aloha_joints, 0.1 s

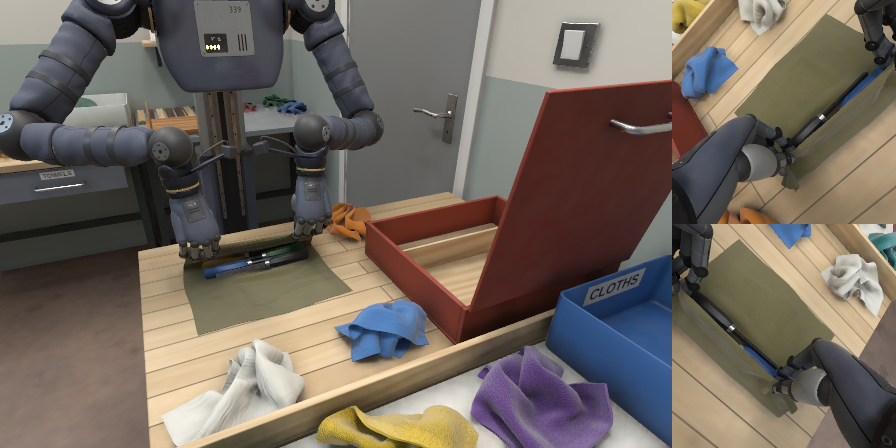R joints 31 39 -58 110 42 -83 48, 400 -137 867, -46 -1 -89, 87 18 -45, 0, tips 17 44 125, 22 56 127, 7 51 127, -13 47 121, -28 49 109. L joints 22 21 -47 106 28 -95 43, 398 65 867, -46 0 -89, -88 17 45, 0, tips 21 -50 124, 27 -61 127, 5 -39 121, -13 -46 121, -27 -49 109. Torso joints 809. Base. Camera 1165 -195 1304, -81 37 -46, 41 91 1
[0.388, 0.364, -0.821, 1.853, 0.484, -1.651, 0.744, 0.00, 0.021, -0.050, 0.124, 0.027, -0.061, 0.127, 0.005, -0.039, 0.121, -0.013, -0.046, 0.121, -0.027, -0.049, 0.109, 0.546, 0.683, -1.020, 1.912, 0.734, -1.440, 0.833, 0.00, 0.017, 0.044, 0.125, 0.022, 0.056, 0.127, 0.007, 0.051, 0.127, -0.013, 0.047, 0.121, -0.028, 0.049, 0.109, 0.809, 0.000, 0.000, 0.000]

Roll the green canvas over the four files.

[0.421, 0.345, -0.813, 1.784, 0.521, -1.651, 0.727, 0.00, 0.020, -0.083, 0.105, 0.020, -0.037, 0.117, 0.005, -0.037, 0.120, -0.013, -0.046, 0.121, -0.027, -0.049, 0.109, 0.573, 0.652, -1.014, 1.841, 0.773, -1.452, 0.804, 0.00, 0.020, 0.084, 0.104, 0.019, 0.032, 0.116, 0.005, 0.038, 0.119, -0.013, 0.048, 0.121, -0.028, 0.050, 0.109, 0.809, 0.000, 0.000, 0.000]
